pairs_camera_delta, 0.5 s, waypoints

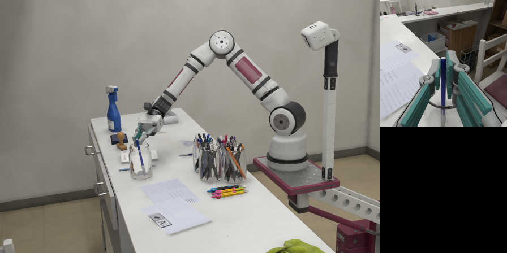R -187 50 1839, -29 53 -80, -95 -4 31, 7. Camera 727, -5 -95 -30

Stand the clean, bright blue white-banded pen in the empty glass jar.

position x=+0 y=+1 z=+0 rotation rx=+0.1 ry=+0.0 rz=+0.0 grip=+14
